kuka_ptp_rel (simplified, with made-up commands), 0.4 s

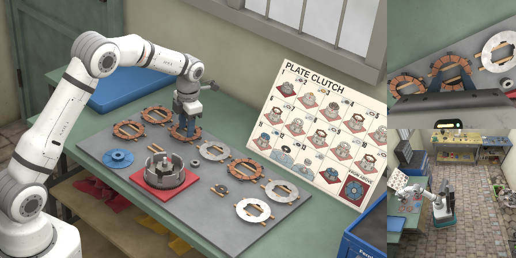R joints 17 35 87 0 58 17, 628 -170 35, 0 0 -100, -56 -83 0, 43. Torso joints 345. Base. Camera -766 -903 1176, 72 37 -59, 48 -87 5

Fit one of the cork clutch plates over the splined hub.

PTP_REL {A1 0.49, A2 -4.56, A3 -2.28, A4 0.00, A5 6.85, A6 0.87}
GRIP(45.8)
